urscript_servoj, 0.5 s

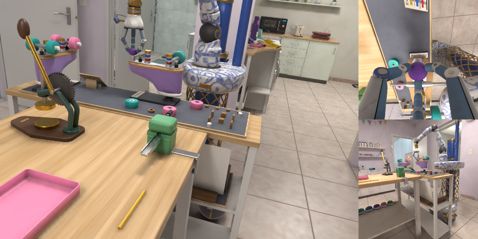R joints 33 15 -17 110 6 55 162, 335 -301 1015, 1 0 -100, -82 58 -1, 34, tips 0 -25 146, 20 11 146, -23 13 146. Torso joints 542. Base. Camera 1567 248 1246, -90 -22 -39, -27 96 10
servoj([0.5721, 0.2602, -0.3032, 1.9216, 0.0997, 0.9679, 2.8354])
rq_move(195)
set_thumb([0.000, -0.025, 0.146])
set_index([0.020, 0.011, 0.146])
set_middle([-0.023, 0.013, 0.146])
set_torso([0.542])
set_base([0.000, 0.000, 0.0000])

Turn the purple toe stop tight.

servoj([0.5720, 0.2599, -0.3009, 1.9197, 0.0977, 0.9731, 2.8329])
rq_move(179)
set_thumb([0.000, -0.030, 0.146])
set_index([0.024, 0.014, 0.146])
set_middle([-0.026, 0.015, 0.147])
set_base([0.000, 0.000, 0.0002])
